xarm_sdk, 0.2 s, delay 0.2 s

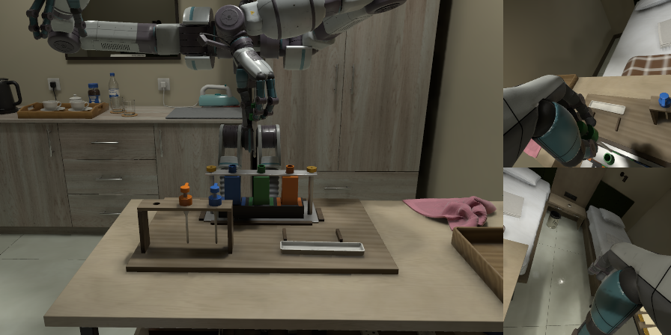R 531 -509 523, 0 0 -100, 91 -42 0, 119, tips 21 -14 152, 30 130 154, 6 130 155. L 665 33 320, 2 1 -100, -71 -70 -2, 20, tips 21 -36 153, 34 -76 154, 8 -76 154. Base. Camera 1794 45 535, -95 -2 -31, -2 100 0
right.set_servo_cartesian([531.0, -509.1, 522.8, 179.9, -0.3, 65.3])
right.set_gripper_position(850)
right.move_thumb(21.4, -13.6, 151.9)
right.move_index(29.9, 129.6, 153.6)
right.move_middle(5.8, 130.3, 154.5)
left.set_servo_cartesian([665.4, 33.3, 319.7, -178.8, -0.7, -45.3])
left.set_gripper_position(144)
left.move_thumb(20.7, -35.5, 152.8)
left.move_index(34.4, -76.0, 154.5)
left.move_middle(8.3, -76.3, 153.8)
base.move(0.0, 0.0, 0.0)

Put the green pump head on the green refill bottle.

right.set_servo_cartesian([531.4, -509.5, 521.9, 180.0, -0.2, 65.3])
right.move_thumb(21.2, -13.5, 151.9)
right.move_middle(5.7, 130.2, 154.5)
left.set_servo_cartesian([650.2, 51.7, 300.4, -178.8, -0.1, -45.4])
left.set_gripper_position(40)
left.move_thumb(22.7, -52.0, 148.8)
left.move_index(32.4, -66.3, 151.6)
left.move_middle(8.3, -69.3, 151.3)
base.move(-0.1, 0.0, 0.0)
